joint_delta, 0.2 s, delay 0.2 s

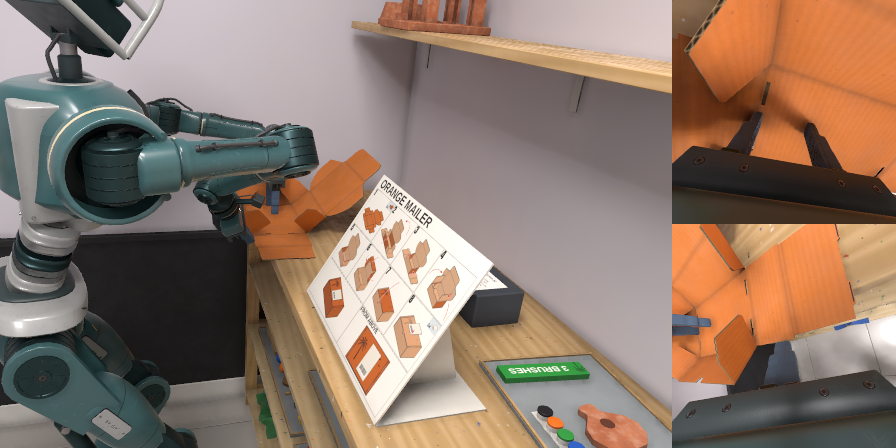R joints 92 -1 -119 106 40 -66 151, 413 98 843, 57 25 -78, -24 -86 -45, 0. L joints 75 38 -84 61 81 -82 9, 578 309 835, 1 0 -100, -23 -97 0, 59. Torso joints 373. Base. Camera -115 -1083 1408, 51 77 -37, 85 -53 8

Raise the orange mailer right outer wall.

R457502503478472495484500 L488495496484499510493501 B500500500
